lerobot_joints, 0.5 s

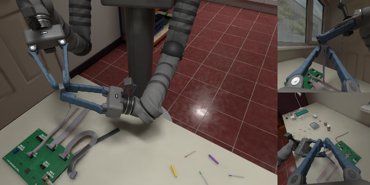R joints 21 1 -2 126 66 -112 -163, 584 -115 255, 70 49 -52, 59 -81 3, 10. L joints 21 -9 -8 72 127 -81 104, 574 -113 212, 19 -92 35, -97 -24 -10, 21. Camera 913 159 593, -69 -13 -71, -17 98 -1
{"right_j1.pos": 20.8, "right_j2.pos": 1.1, "right_j3.pos": -1.5, "right_j4.pos": 125.8, "right_j5.pos": 65.8, "right_j6.pos": -111.9, "right_j7.pos": -162.5, "right_grip.pos": 8, "left_j1.pos": 21.0, "left_j2.pos": -9.5, "left_j3.pos": -7.5, "left_j4.pos": 72.5, "left_j5.pos": 126.9, "left_j6.pos": -80.6, "left_j7.pos": 104.0, "left_grip.pos": 17}

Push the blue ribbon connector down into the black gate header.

{"right_j1.pos": 22.3, "right_j2.pos": 2.7, "right_j3.pos": -3.2, "right_j4.pos": 130.2, "right_j5.pos": 73.2, "right_j6.pos": -128.8, "right_j7.pos": -139.7, "right_grip.pos": 0, "left_j1.pos": 19.3, "left_j2.pos": -3.6, "left_j3.pos": -6.3, "left_j4.pos": 77.5, "left_j5.pos": 131.7, "left_j6.pos": -83.1, "left_j7.pos": 108.4, "left_grip.pos": 35}
